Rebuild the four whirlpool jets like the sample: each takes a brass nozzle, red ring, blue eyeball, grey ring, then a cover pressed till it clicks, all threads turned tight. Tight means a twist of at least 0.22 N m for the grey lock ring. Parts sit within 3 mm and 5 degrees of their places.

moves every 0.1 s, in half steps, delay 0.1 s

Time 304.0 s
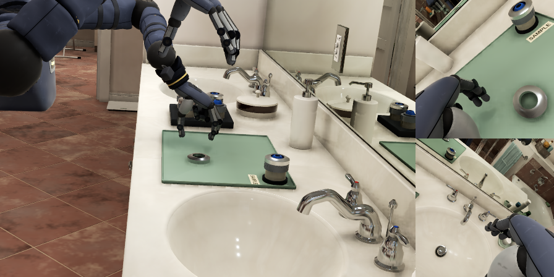C518 R499543505500600500600500498096t515488623i521606624m504606625r487607622l472604602e432544459 L504613617500600500400500498060t515491624i524416625m506416625r490460566l479461560e459547696

L508518430498508500500e530514442
L503516452498506498500
L501508476
hold
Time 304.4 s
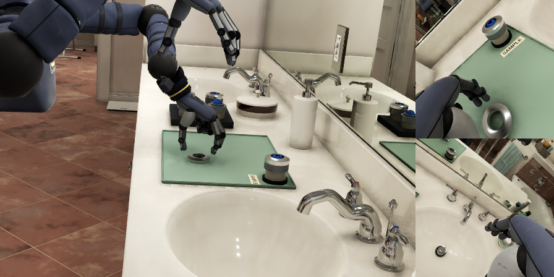C518 R499543505500600500600500498096t515488623i521606624m504606625r487607622l472604602e433545459 L505617603500600500400500503060t515491624i524416625m506416625r490460566l479461560e467550683

hold
hold
L500516500
L500530500
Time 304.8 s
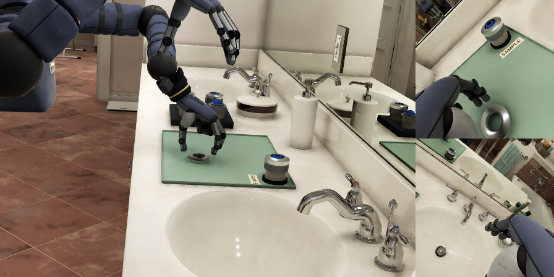C518 R499543505500600500600500498096t515488623i521606624m504606625r487607622l472604602e433545459 L506617603501600500400501503060t515491624i524416625m506416625r490460566l479461560e467551682

L500528502
L500518502
hold
L498506500
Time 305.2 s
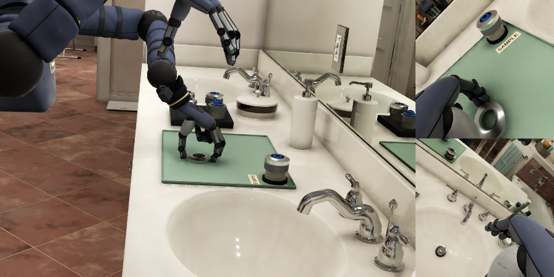C518 R499543505500600500600500498096t515488623i521606624m504606625r487607622l472604602e433545459 L506622603501600500400501503060t515491624i524416625m506416625r490460566l479461560e467554682

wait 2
Lt500495500i499505500m500505500
hold
Li500505500
Li500505500m500505500
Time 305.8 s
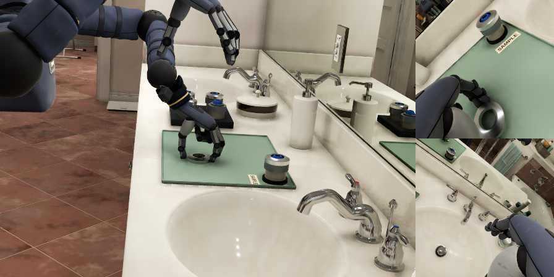C518 R499543505500600500600500498096t515488623i521606624m504606625r487607622l472604602e433545459 L506622603501600500400501503056t514490624i524419625m506419625r490460566l479461560e467554682

Lt501495500i500505500m500505500
Lt501499500i500505500
Li500505500m500499500
Lt501496500i500501500m500501500
Lt501491500i499502500m500502500r500500498l500499498
Lt501490500r500500497l501500497
L499498504i499504500m500504500
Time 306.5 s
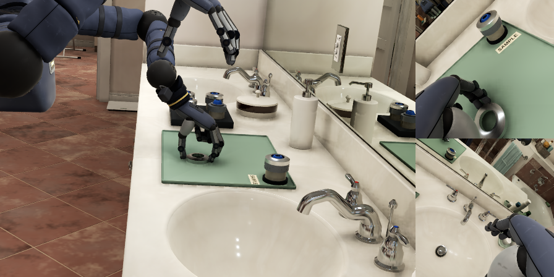C518 R499543505500600500600500498096t515488623i521606624m504606625r487607622l472604602e433545459 L506622603501600500400501503054t515491624i524422626m506422625r490460566l479461560e467554682

L501484508i500504499m500504499r500500497l501500497
L505468521500498500500i500505499m500505499r500500497e493472519
L506454543500496500500
L510450572500492500500t500492499r499500497l500500498
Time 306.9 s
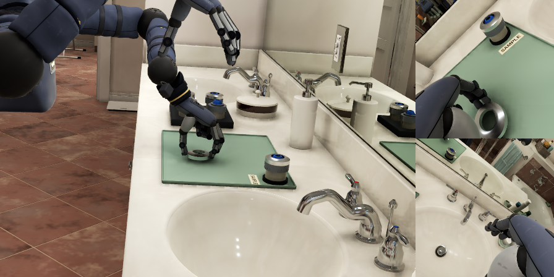C518 R499543505500600500600500498096t515488623i521606624m504606625r487607622l472604602e433544459 L506619605500600500400500503052t515489624i524422625m506422625r491460562l479461556e466552684

L514452601500490502500
L516458617500490502500e442470585
L517466622500490500500r500499498l500499499e436472580
L517472622500488500500e433480574
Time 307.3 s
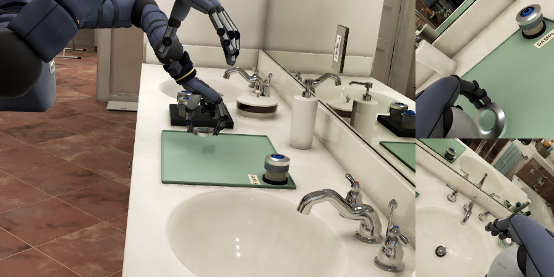C518 R499543505500600500600500498096t515488623i521606624m504606625r487607622l472604602e433545459 L509609625500600500400500496052t515489624i524422625m506422625r490460559l479461554e457545699

L517476624500488500500e428488571
L519480624502490500500t500492500r500498499l500499499e429494563
L519482626502490500500e432492551
L519484626500488500500
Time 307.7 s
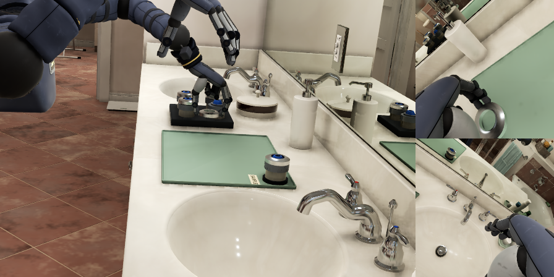C518 R499543505500600500600500498096t515488623i521606624m504606625r487607622l472604602e433545459 L512604651500600500401500488052t515489624i524422625m506422625r490459558l478459553e442542714

L519488626500488500500
L518492620500490500500
L515496609500490500500e454500524
L514500591502492500500
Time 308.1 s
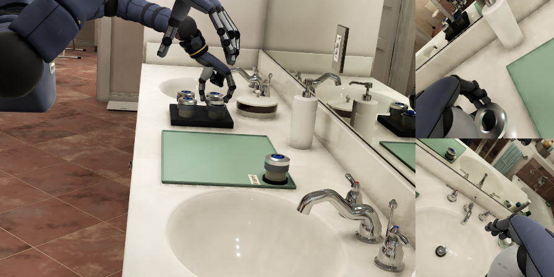C518 R499543505500600500600500498096t515488623i521606624m504606625r487607622l472604602e433545459 L516601678500600500402500480052t515489624i524423625m506422625r490458557l478459552e428542723

L511504568502494498500
L506508541
L504504517500498500500
L500500502
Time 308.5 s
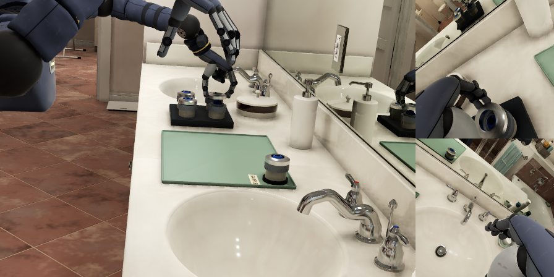C518 R499543505500600500600500498096t515488623i521606624m504606625r487607622l472604602e433544459 L519602693500600500403500476052t515489624i524423625m506422625r490458557l478459552e423543725

hold
hold
hold
L502512498
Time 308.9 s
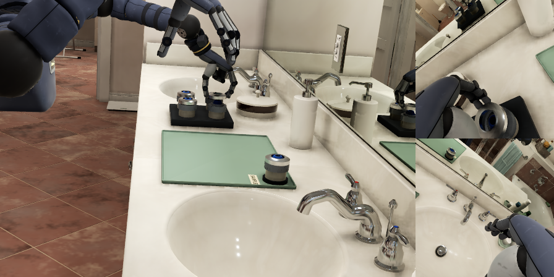C518 R499543505500600500600500498096t515488623i521606624m504606625r487607622l472604602e433544459 L519602694500600500403500475052t515489624i524423625m506422625r490458557l478459552e423543725

L504522499
L504524501
L502518500
L500512500
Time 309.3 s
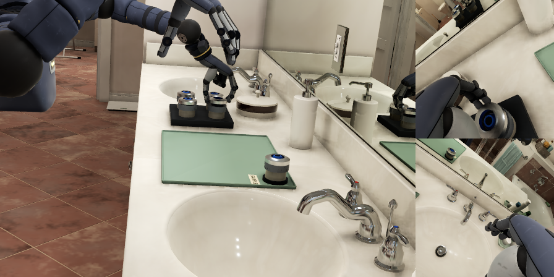C518 R499543505500600500600500498096t515488623i521606624m504606625r487607622l472604602e433544459 L519606694500600500403500475052t515489624i524423625m506422625r490458557l478459552e424544725

L498508500
hold
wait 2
Lt500496500i500502500m500502500
L500502500500502500500t501500500i500500501m500501500
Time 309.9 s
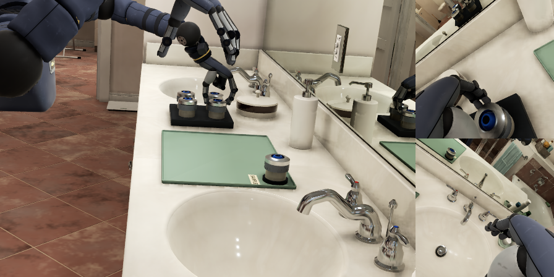C518 R499543505500600500600500498096t515488623i521606624m504606625r487607622l472604602e433544459 L519607694500600500403500475052t515489624i524423625m506422625r490458557l478459552e424545725

Lt500502500i500498500m500498500
Lt500503500i500497500m500497500
Lt500504500i500496499m500496500
L500498500500502500500t500504500i500493500m500493500r500500502l500500502
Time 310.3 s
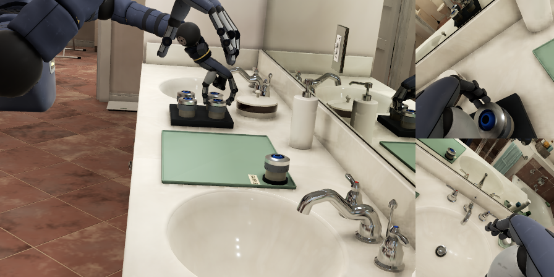C518 R499543505500600500600500498096t515488623i521606624m504606625r487607622l472604602e433544459 L519607694500600500403500476057t515492624i524420625m506420625r490458557l478459552e424545725

L500490500t500501500l500500503
L500480502500498500500r500502506l501502505
L500470500
L500466498500498500500r500501504l500501502
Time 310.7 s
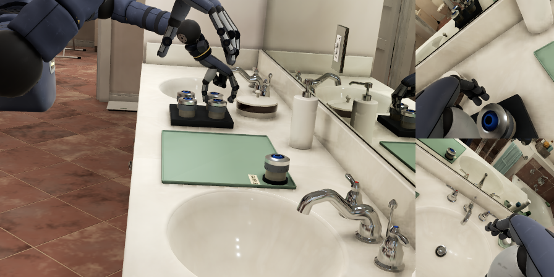C518 R499543505500600500600500498096t515488623i521606624m504606625r487607622l472604602e433544459 L519605694500600500403500476065t515494624i524414625m506414625r490459562l479460556e424544725

L500476500r500500502l500500502
Lr500500502
Lr500500502
Ll500500501
Lt500496500i500504500m500504500
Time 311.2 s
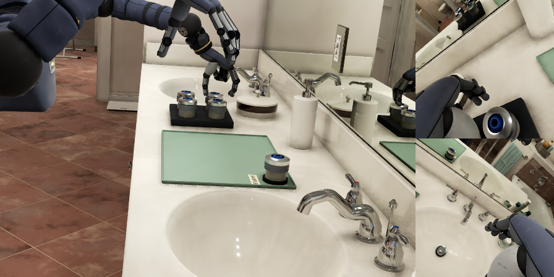C518 R499543505500600500600500498096t515488623i521606624m504606625r487607622l472604602e433544459 L519601694500600500403500476065t515494624i524414625m506414625r490460565l479461559e424543725

L496502499t500488500i500512500m500512500
Lm500512500
L496502499t500489500i500512500m500512500
Lt500490500i500511500m500511500
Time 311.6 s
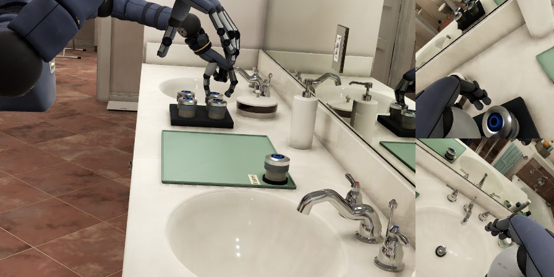C518 R499543505500600500600500498096t515488623i521606624m504606625r487607622l472604602e433544459 L519601694500600500403500476044t515483624i524425626m506425625r490460566l478461559e423543725

Lt500490500i500506500m500505500
Lt500497500i500505500m500505500
Lt500496500
Lt500498499i499503499m500503499
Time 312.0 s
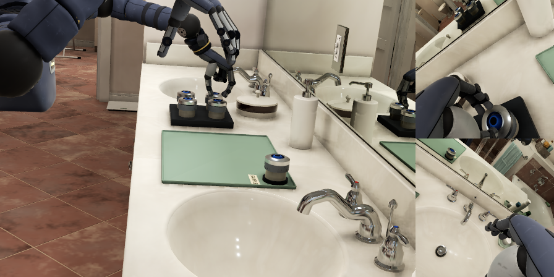C518 R499543505500600500600500498096t515488623i521606624m504606625r487607622l472604602e433544459 L518601694500600500403500476027t515475625i524433626m506433626r490460566l478461559e423543725

Lt500499500i499500500m500501500
L500502500t500499500
L500512500i500499500e500498500
L500520500e500500500
L500520500e504504499
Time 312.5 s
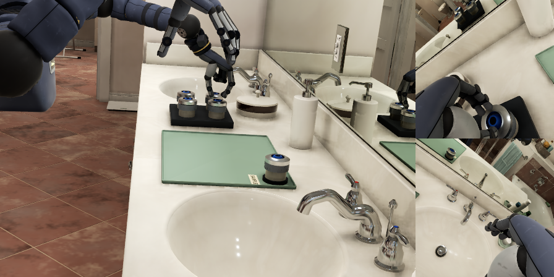C518 R499543505500600500600500498096t515488623i521606624m504606625r487607622l472604602e433544459 L518602694500600500403500476024t515473624i523434625m506434626r490460566l478461559e423543725

L500518500e500502500
L498520500e504504499
L498524500
L500530500i501499501m501499501
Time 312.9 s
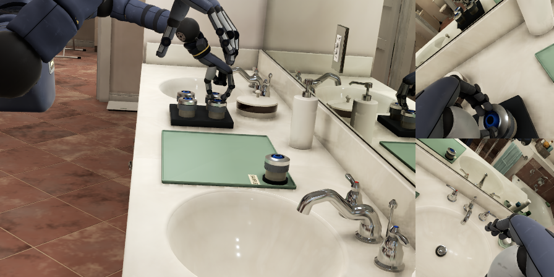C518 R499543505500600500600500498096t515488623i521606624m504606625r487607622l472604602e433544459 L519604693501600500403501476023t515473624i523435625m506435625r490460566l478461559e424543725

L498534502t501499500i501499501
L498534500m501498501
hold
Lt501498500
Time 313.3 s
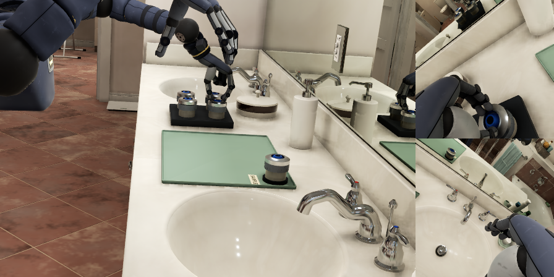C518 R498543505500600500600500498096t515488623i521606624m504606625r487607622l472604602e432544459 L519604694502600501403502475023t514473624i523435625m507435625r490460566l478461559e424543725

hold
L498528500t501500500i501496501m500496501
L498510500m500495501
L494494499i501496501m500495501
L484488498t500501500i501496501
L468484498i500498500m500499500
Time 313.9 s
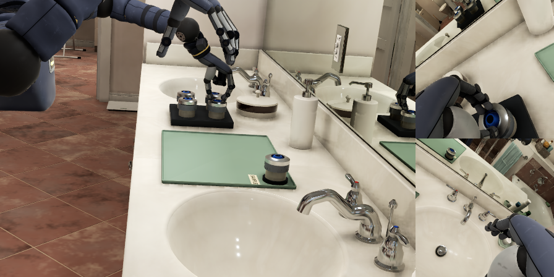C518 R499543505500600500600500498096t515488623i521606624m504606625r487607622l472604602e432544459 L518604694500600500403500475026t515473624i524432626m507431626r490460566l478461559e423543725

L446482497500496500500i499501499m500502499
L432484495500494500500i499502499
L428490494500494500500
L432496495m500501500
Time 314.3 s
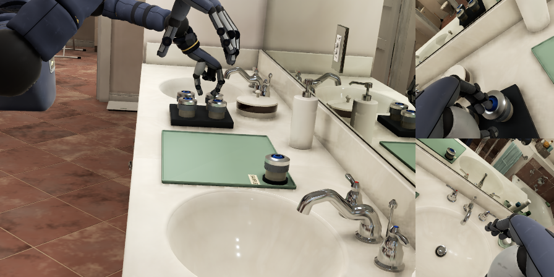C518 R499543505500600500600500498096t515488623i521606624m504606625r487607622l472604602e432544459 L508600693500600500404500473027t515473624i524432625m507432625r490460566l478461559e415543728

L446504497500496500500
L464512497
L482520500
L496524499
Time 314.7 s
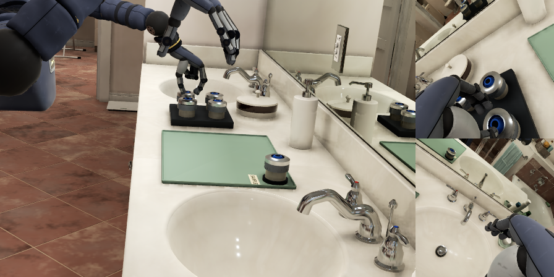C518 R499543505500600500600500498096t515488623i521606624m504606625r487607622l472604602e432544459 L496601692501600500404501471026t515474624i524432625m507432625r490460566l478461559e406545731

L500522500
L500518500
L498518500
L498524500m500499501
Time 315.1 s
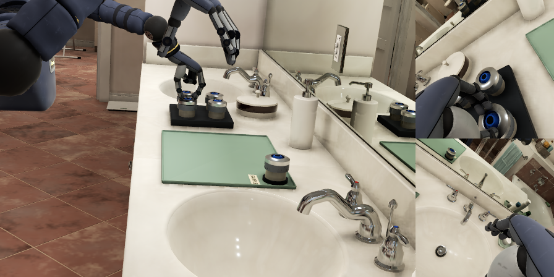C518 R499543505500600500600500498096t515488623i521606624m504606625r487607622l472604602e432544459 L496604692501600501404501471026t515474624i524432625m506433624r490460566l478461559e405546731

L500528500e504500499
L500532500497500504500t500499500e504498499
Lt501494499i500502499m500501500r500500498l501500499
Lt501493499i500503499r500500497l501500497
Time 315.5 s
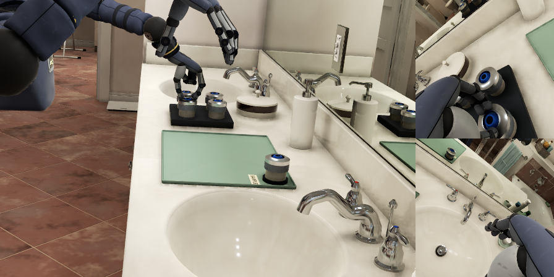C518 R498543505500600500600500498096t515488623i521606624m504606625r487607622l472604602e432544459 L496604692502600500404502470027t514474624i523432625m506433624r490460566l478461559e406545730

Lm500502500
Li500503500r500500497
L498526502l500500498
L498508502t501496500i500502500m500500501r499500500l501500500
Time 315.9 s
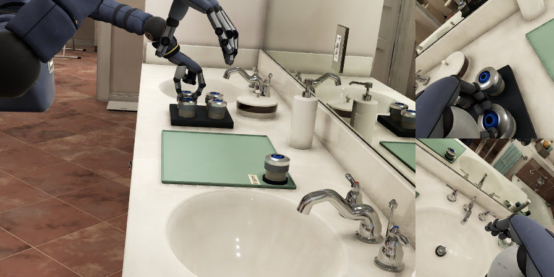C518 R498543505500600500600500498096t515488623i521606624m504606625r487607622l472604602e433544459 L496604692501600500404501470026t514474624i524432625m506433624r490460562l479461557e406545730

L499492506t501500500i500499500m500499501r500500502l500500502
L498486518t501503500m500498501r500499503
L495484534500496500500r500500502
L493484552500490500500r500500502l500500502
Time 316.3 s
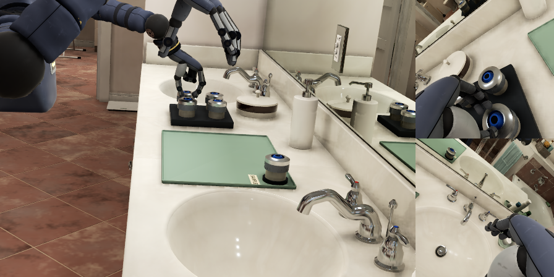C518 R500543505499600500600501498096t515488623i521606624m504606625r487607622l472604602e433545459 L496603694500600500405500470028t515474624i524431625m506431625r490459564l479461558e405545731

L495484564500484498500
L496488572500482500500
L496494570500482500500r500500501
L497502554500486500500
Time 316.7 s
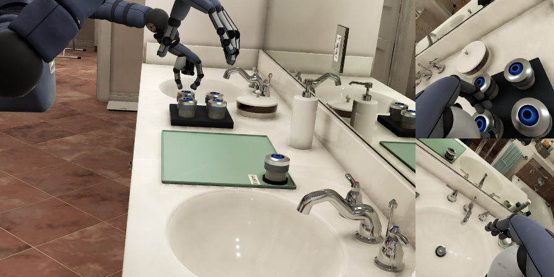C518 R499543505500600500600500498096t515488623i521606624m504606625r487607622l472604602e433545459 L494600708500600500409500459030t515476624i524431625m506431625r490460566l479461560e398545731

L497512536500490500500
L498520516
L499524504
L500520500
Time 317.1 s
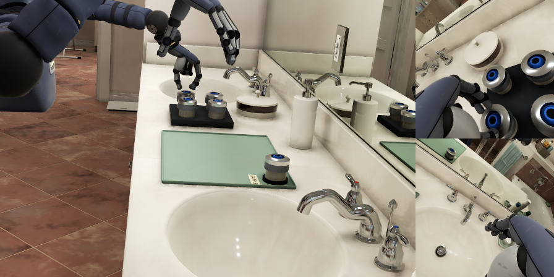C518 R499543505500600500600500498096t515488623i521606624m504606625r487607622l472604602e433545459 L494603715500600499411500454030t515476624i524431625m506431625r490460566l479461560e396546732

L500518500
L498518500
L498522500t500499500
L498528500500500502500t500495499i500502499m500501500r500500498l500500498
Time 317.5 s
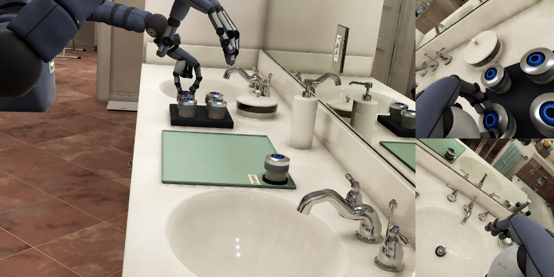C518 R499543505500600500600500498096t515488623i521606624m504606625r487607622l472604602e433544459 L494604715501600500411501454030t515476624i524431625m506431624r490460566l479461560e396547732

L498530500t501493499i500503499m500502500r500500497
Ll501500497
L498530500r500500497
Lt501493499r500500497l501499498
Ll500500498
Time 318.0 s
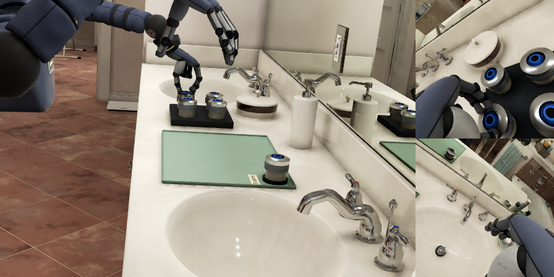C518 R499543505500600500600500498096t515488623i521606624m504606625r487607622l472604602e433544459 L494605715502600501411502454030t515476624i524431625m506431623r490460563l479461557e396547732

L498524500i500502500r500500497l500500498
L498506500
L502490500r500499498l500499498
L516486500t500497500i500501500m501501501e512488498
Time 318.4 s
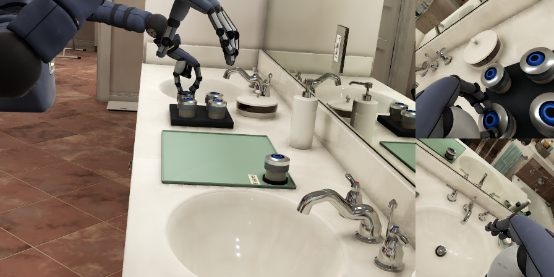C518 R499543505500600500600500498096t515488623i521606624m504606625r487607622l472604602e433545459 L494604715500600500411500454026t515473623i524432625m506432624r490460560l479460554e396547732

L534482503500502500500t500505501i500497500m501497501r499499501l500500501
L552484503500504500500t499507501r500501507l500501506
L558486502500506500500r500501507
L538494501
